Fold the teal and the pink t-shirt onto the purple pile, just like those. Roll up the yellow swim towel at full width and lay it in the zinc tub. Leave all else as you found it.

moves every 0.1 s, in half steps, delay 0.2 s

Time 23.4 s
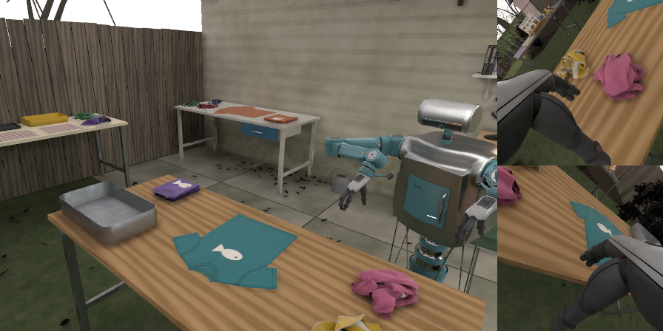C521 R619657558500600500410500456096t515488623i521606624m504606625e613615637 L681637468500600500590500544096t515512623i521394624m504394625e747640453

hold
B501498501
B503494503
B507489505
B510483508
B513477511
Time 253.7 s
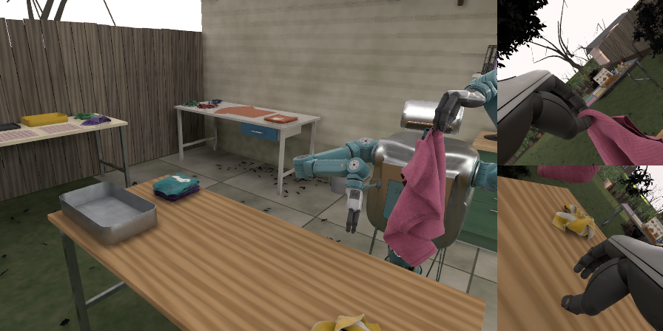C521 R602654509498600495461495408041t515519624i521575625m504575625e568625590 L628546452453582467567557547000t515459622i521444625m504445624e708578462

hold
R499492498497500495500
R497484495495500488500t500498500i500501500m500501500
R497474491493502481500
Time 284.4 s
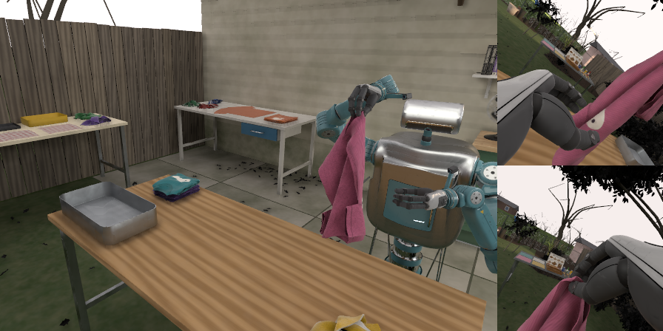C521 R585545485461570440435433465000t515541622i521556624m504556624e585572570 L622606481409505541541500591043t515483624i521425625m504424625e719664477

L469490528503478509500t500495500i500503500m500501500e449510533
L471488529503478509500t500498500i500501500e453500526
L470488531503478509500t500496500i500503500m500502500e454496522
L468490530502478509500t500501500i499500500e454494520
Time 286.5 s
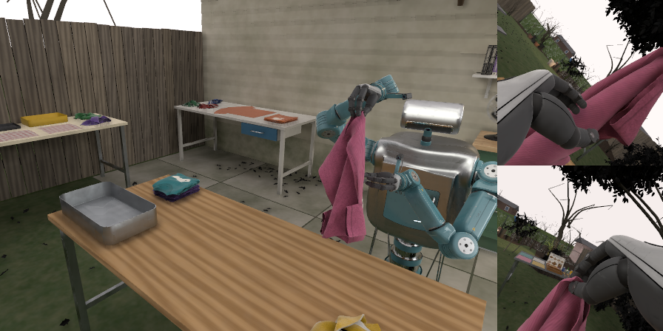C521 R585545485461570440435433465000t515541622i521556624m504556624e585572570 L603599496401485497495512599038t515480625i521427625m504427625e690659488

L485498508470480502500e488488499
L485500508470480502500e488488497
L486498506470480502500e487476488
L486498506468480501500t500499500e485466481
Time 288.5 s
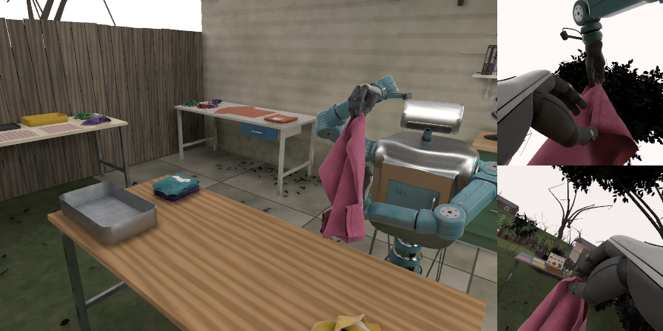C521 R585545485461570440435433465000t515541622i521556624m504556624e585572570 L588597501422451460444582510032t516477625i521430625m504429625e673634486

L491500503484488499500
L493500502487494500500
hold
hold
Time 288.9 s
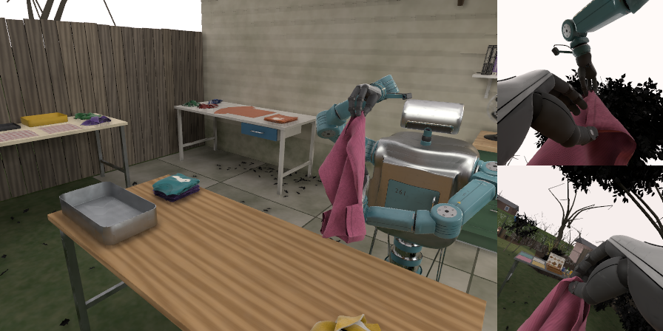C521 R585545485461570440435433465000t515541622i521556624m504556624e585572570 L586596501426446461443582493032t516476625i521430625m504429625e672634488

hold
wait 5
L496498499
L493494496
L489490495
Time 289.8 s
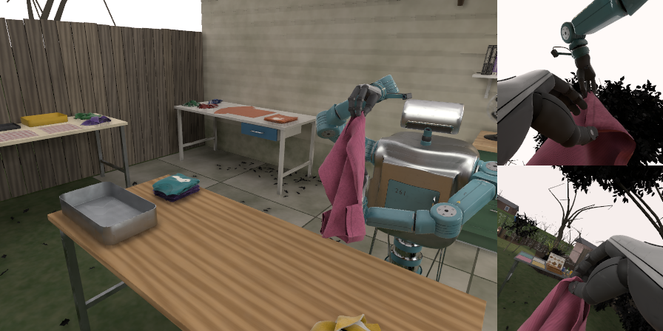C521 R585545485461570440435433465000t515541622i521556624m504556624e585572570 L586596501426446461443582493032t516476625i521430625m504429625e672634488

L486488492
L482486490
L481486488
L483488489
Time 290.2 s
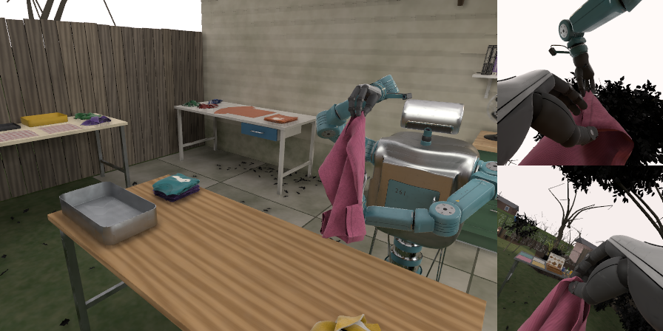C521 R585545485461570440435433465000t515541622i521556624m504556624e585572570 L583594500426445461443582493032t516476625i521430625m504429625e671632490

L486490492
L490492493
L491494495
hold
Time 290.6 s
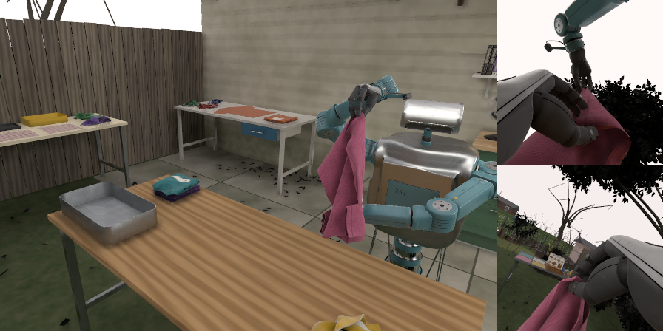C521 R585545485461570440435433465000t515541622i521556624m504556624e585572570 L580592498426445461443582493032t516476625i521430625m504429625e669630492

hold
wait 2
L500500500
hold
Lt500498500i500502500m500501500
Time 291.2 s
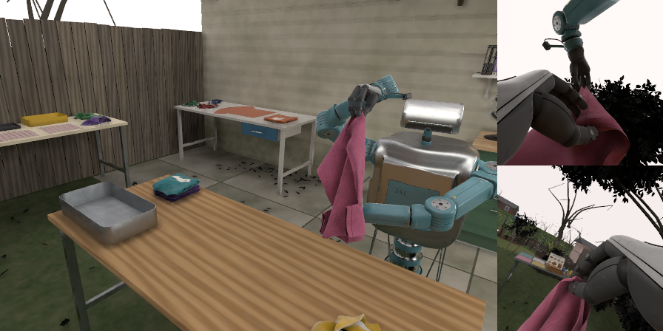C521 R585545485461570440435433465000t515541622i521556624m504556624e585572570 L579591497426446461443582493029t516475624i521431625m504430625e668630492

Lt500496499
L500498500t500491498i500505499m500503499
Lt501487497i500508498m500504499
Lm500504499
hold
Lt500496499i500503500m500503500
L500498500
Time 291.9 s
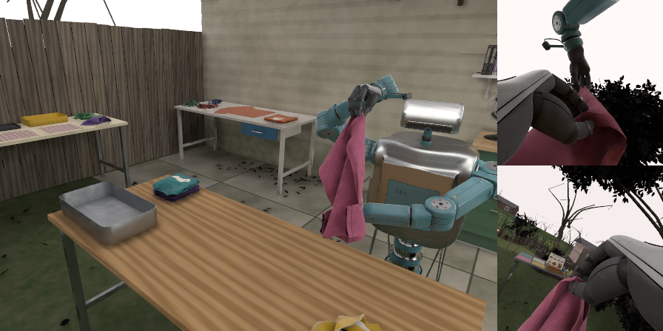C521 R585545485461570440435433465000t515541622i521556624m504556624e585572570 L579591497426446461443582493012t517463622i521439624m504434624e668630492

Lt500497500i500503500m500503500
Lt500497500m500503500
Li500503500
L498498499t500497499i500503499m500503499
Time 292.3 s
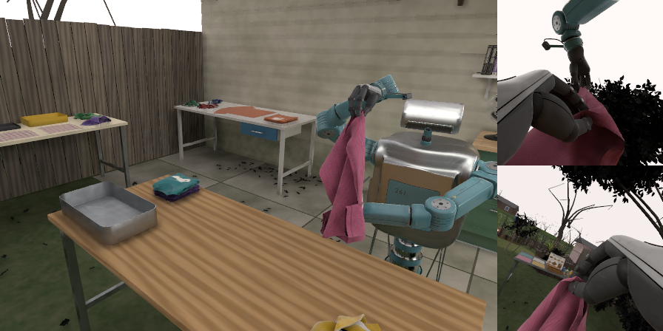C521 R585545485461570440435433465000t515541622i521556624m504556624e585572570 L579591497426446461443582493005t517459621i521442624m504438624e668630492

Lt500497499i500504499
L500498500t500496499m500502500
L501498498
Lm500502500
L500498500t500495499i500504499
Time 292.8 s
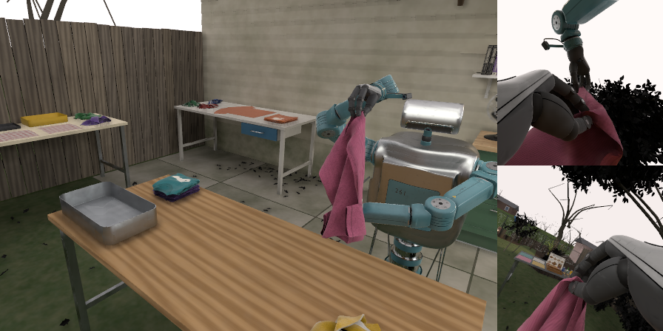C521 R585545485461570440435433465000t515541622i521556624m504556624e585572570 L579590497426446461443582493002t517459622i521443624m504440624e668630492

L500498500
Lm500502500
L500498500i499505499
L500498500t500495498
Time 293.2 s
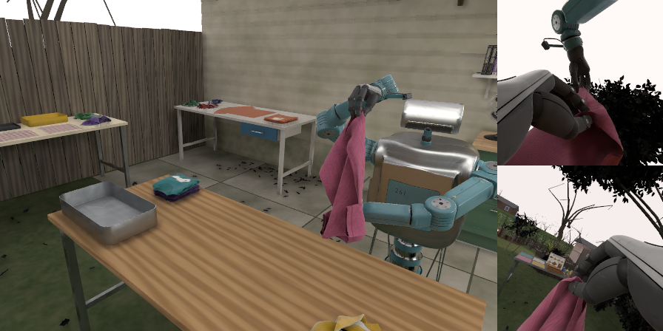C521 R585545485461570440435433465000t515541622i521556624m504556624e585572570 L579590497426446461443582493001t517458622i521443624m504442624e668629492

L500498500t500494498i499506498m500502499
hold
Li500506498
hold
Lm500501500
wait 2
Lt500493498
L502500501501498498500
R498500501 L512498503502500494500
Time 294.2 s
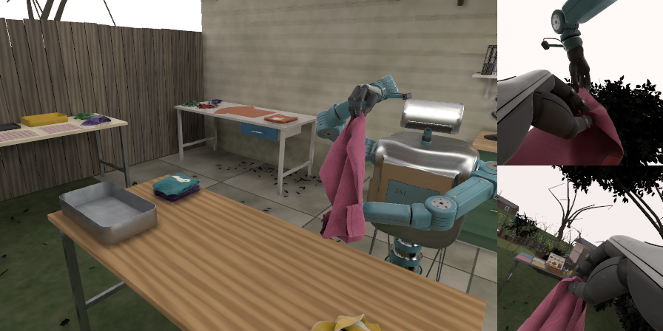C521 R585545485461570440435433465000t515541622i521556624m504556624e585572570 L579589497426446461443582493000t516458622i521443625m504443624e668629492

R495502503500498500500 L525496507501502488500i500507498m500502500
R494502507 L540492512504502480500
R491502510502498501500 L552488515504502474500
R488502511502496501500 L558484515505504470500t500492497m500502499e555496433
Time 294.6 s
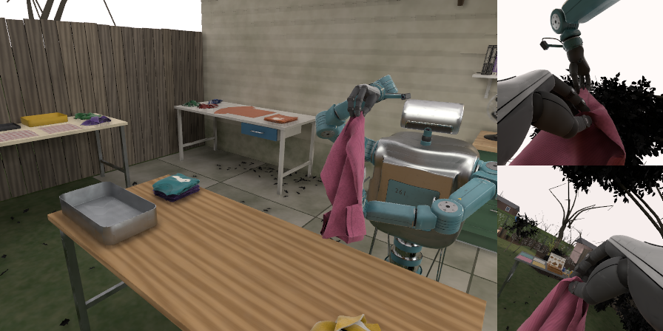C521 R584545485461570440435433464000t515541622i521556624m504556624e584573571 L583589498421453460451587495000t516458623i522444625m504444624e674630484

R486502511502496501500 L557480511505504470500i499507497e554488439
R486502511502496501500 L551478505505506470500e551484446
R486502512502496501500 L545476497505506470500t501492497e548480452
R486502512503496503500e490502520 L537474488505508470500i499507498e547472455
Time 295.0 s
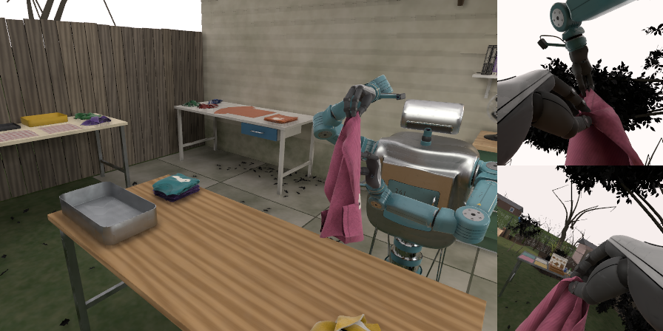C521 R582546488462570440436433462000t515541622i521556624m504556624e582574573 L595586500412474461471596500000t516458623i521444625m504445624e685629471

R484502512 L531472480505508470500
R484502512504496501500 L529468473505510470500
R484502512 L529464471507512471500
R483502514504496501500 L527460471507514471500
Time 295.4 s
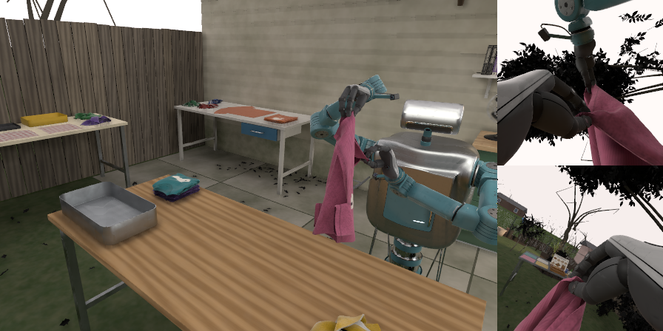C521 R579547490463571440438433459000t515541622i521556624m504556624e579575577 L601581497406495466494600504000t515458623i521444625m504445624e695622462

R485502514504496501500 L523458471507514471500e562428468
R483502514504496501500 L521456471507514471500
R484502512 L519456472505514470500
R485502510502498501500 L516458474505514468500
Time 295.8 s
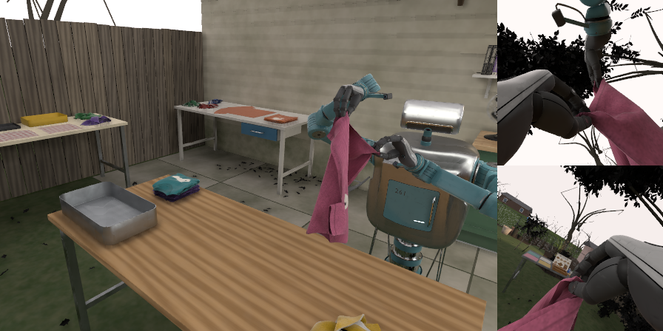C521 R575547493464572441440434455000t515541622i521556624m504556624e577576580 L607573491404517476515598508000t515458623i521444625m504445624e708608455

R489502509504496501500 L512458472505514468500
R488502511 L507460471505514470500
R488502511504498501500 L500462466503514470500
R489502509504498501500 L492462462503514470500
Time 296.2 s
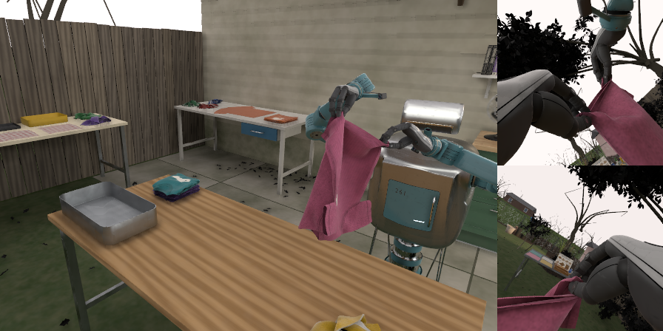C521 R573548495465573442441434453000t516541623i521556624m504556624e576577583 L609565485409538486538592508000t515458623i521444625m504445624e720592454

R491502508504498501500 L490460462502514471500e535408531
R493502508 L489464466502512473500e525412537
R493502508502500501500 L489466466501510477500e509432534
R494502507 L486468464500510479500e485462523
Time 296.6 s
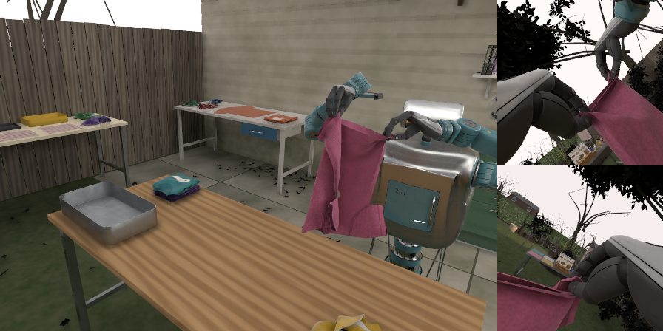C521 R571548497465574443442435450000t516541623i521556624m504556624e575578584 L608558478418557495556582504000t515458623i521445625m504445624e726574459

R494504505504498501500 L482468463500510479500e464484514
R494502505 L483474472499510481500e452496509
R496500505502500501500 L487482481500508485500
R499500504 L493490489500504492500
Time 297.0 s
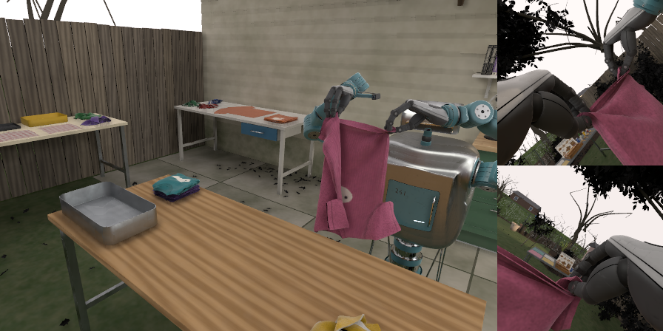C521 R570549498465575444443436449000t516541623i521556624m504556624e575578585 L605551471427568501568573499000t515458623i521444625m504444624e720569463

L498494493499502496500
hold
hold
hold
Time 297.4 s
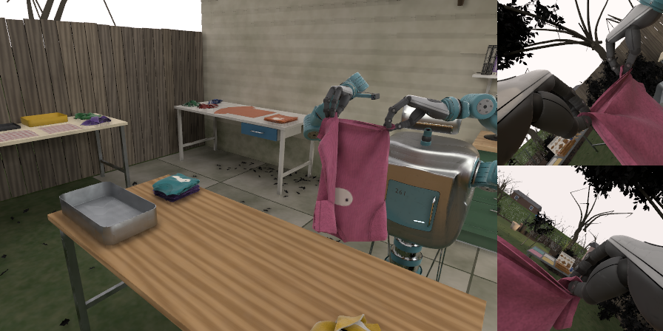C521 R570549499465575445443436449000t516541623i521556624m504556624e575578585 L604550470430571502571570497000t515458623i521444625m504444624e716570464

hold
hold
hold
L502500501
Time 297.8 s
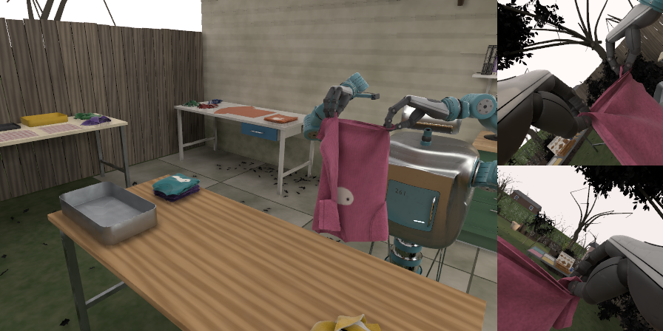C521 R570549499465575445443436449000t516541623i521556624m504556624e574578585 L604550470430571502571570498000t515458623i521444625m504444624e717570464

hold
hold
hold
hold
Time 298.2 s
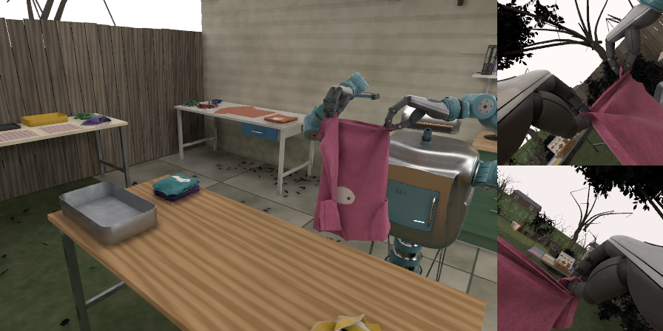C521 R570549499465575445443436449000t516541623i521556624m504556624e574578585 L604550470430571502571570498000t515458623i521444625m504444624e717570464

hold
hold
hold
hold
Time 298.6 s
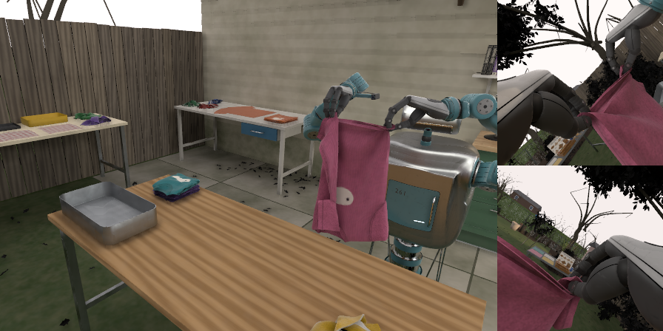C521 R570549499465575445443436449000t516541623i521556624m504556624e574578585 L604550470430571502571570498000t515458623i521444625m504444624e717570464

hold
hold
hold
hold
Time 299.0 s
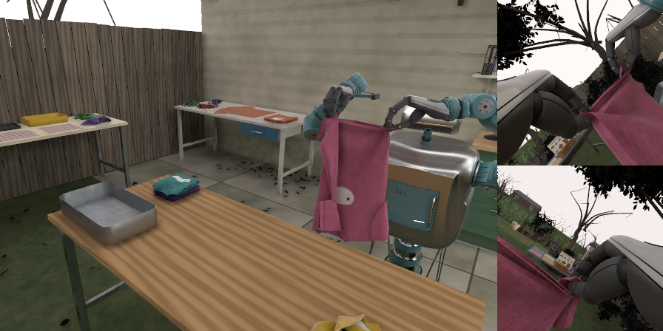C521 R570549499465575445443436449000t516541623i521556624m504556624e574578585 L604550470430571502571570498000t515458623i521444625m504444624e717570464

hold
hold
hold
R506506502499496502500 L501494498499500502500
R512516501497494503500 L501488496
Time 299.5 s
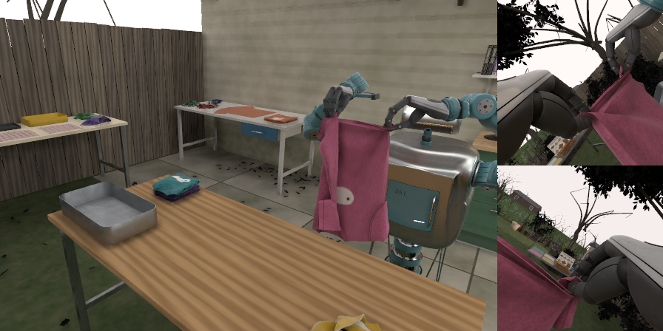C521 R570549499465575444443436449000t516541623i521556624m504556624e574578585 L604550470430571502571571498000t515458623i521444625m504444624e717570464

R520526502494490507500 L499482496501500504500
R529532500491486508500 L499476496500500506500
R536538498489482509500 L500472494500500506500
R539540495489482509500e482536524 L500470492500500508500
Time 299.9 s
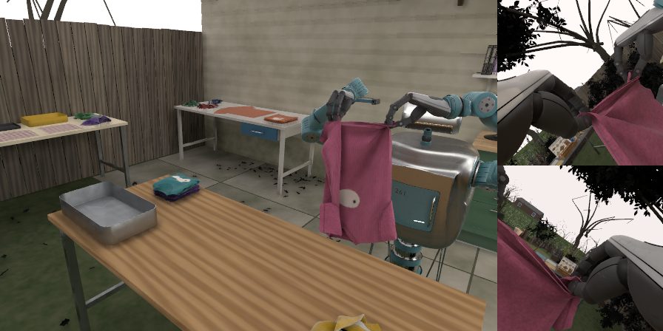C521 R575554498466571438451430448000t516542623i521556624m504556624e572583588 L604546469427568502568573497000t515458623i521445625m504445624e716569464

R540538493489484509500 L500470494502500509500
R543536490488484511500t500507498 L500472492502500509500
R549534483486484511500 L500472492499498510500
R553534476486486511500m500498500 L501472490499496510500
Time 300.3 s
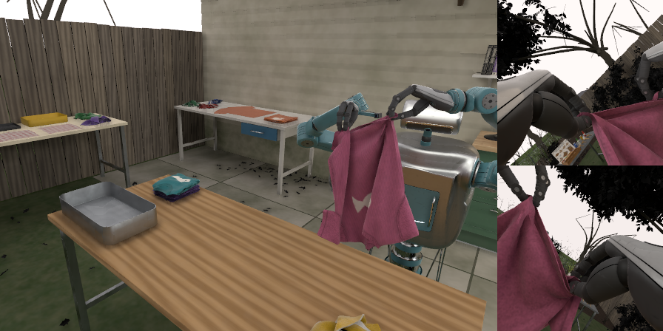C521 R584562496469562428463422449000t516542623i521556625m504556624e569590591 L603539467423564503564577498000t515458623i521445625m504445624e714569465

R555534470486488511500i499493498 L502472492500496513500
R554532472488488511500 L502474492501496511500
R544524480489488507500t500507497i499492497m500498499 L500480494500496508500
R531516486492492506500m500498499 L499486496500498506500e505492504
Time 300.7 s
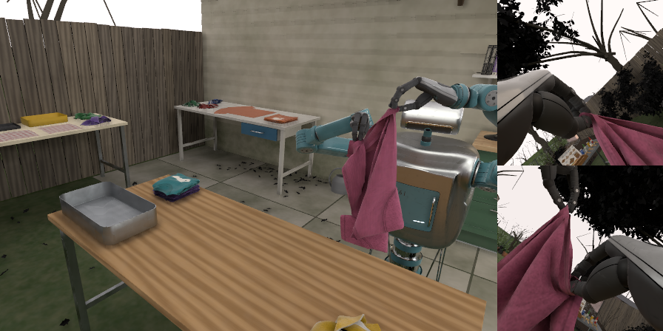C521 R594568491471553421472416454000t516542623i521557625m504555624e568597587 L604534466419559501559581500000t515458623i521444625m504445624e714569465

R516512494494494505500 Le506494502
R508508500 Lt501491497
R501504504498498501500t500504499i500494498m500499500
R498504506t499496501i501499500m500503501
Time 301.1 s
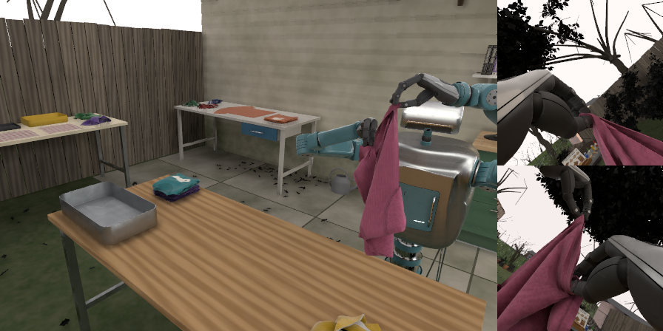C521 R598570489473548417477413457000t516543622i520557625m504555624e568600585 L603533465417556500556583500000t516459623i521445625m504445624e715568465

R498504506500498500500t499489502i501505501m500507502 Lm500502500
R498504506500498500500t499490502i500503500m500505501
R498502506499498502500t499485501i500508500m500508500 L500498500
R500502506498498501500t499493501i500502500m500502500 Li500508497
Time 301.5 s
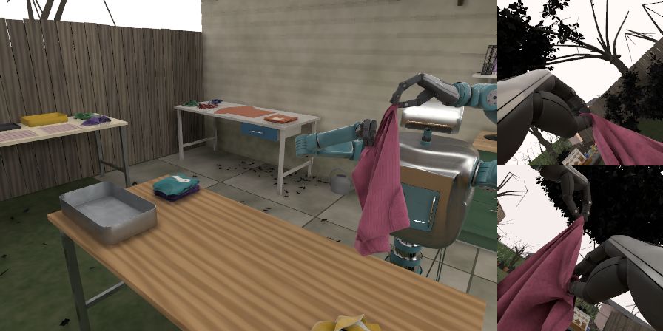C521 R598570490474547416478412457011t516534624i521560625m504560625e568601587 L603532465417556500556583500000t515458623i521444625m504446624e715568465

R500502506498498501500t500494500i500505500m500505500
R500508506498496501500t500499500i500502500m500502500 Lt501491497
R497516510497494503500t500497500i500504500m500504500
R496526513495494503500t500499500i500502500e493522531
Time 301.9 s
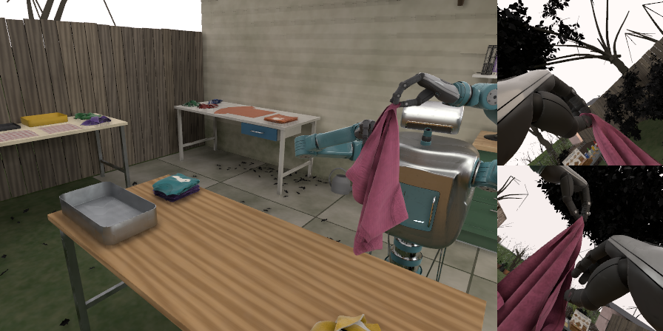C521 R599571491475546415480411458022t515528624i521565625m504565625e567602589 L603532465417556500556583500000t516458623i522445625m504446624e715568465

R493536517493494502500t500497500i500503500m500503500e493530538
R491548516493492504500t500498500e493542546
R490556518494492505500t500497500i500503500m500503500
R488562519494490505500
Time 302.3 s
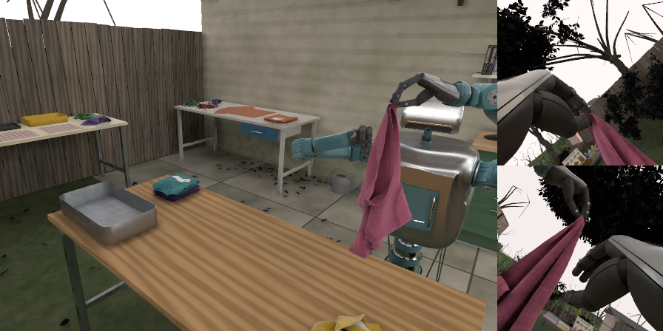C521 R597578494478541412484409461028t515525624i521568625m504568625e566609597 L603533465417556500556583500000t516458623i522445625m504446624e715568465

R487568523492490506500t500498500
R486572525490490505500i500501500
R489568522492490506500
R489560517492490506500e513538554
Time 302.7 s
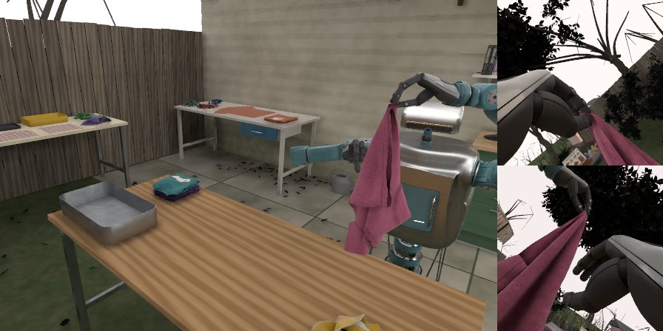C521 R595592499483535408491406466032t515523624i521570625m504570625e566621610 L603533465417556500556583500000t516458623i522445625m504446624e715568465

R492546514494492505500
R495532511
R496516505
hold
